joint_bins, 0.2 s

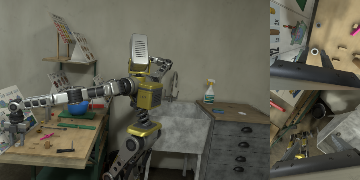R joints 3 115 22 116 -57 99 -147, 308 -349 298, 0 0 -100, 0 -100 0, 110. L joints 66 83 -82 44 -80 77 -94, 306 710 26, 0 -1 -100, -80 -60 0, 40. Torso joints 414. Base. Camera -757 1244 580, 54 -82 -20, -82 -56 9

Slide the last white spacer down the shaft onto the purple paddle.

128 128 128 128 128 128 128 255 129 127 128 127 126 129 129 0 128 128 128 128
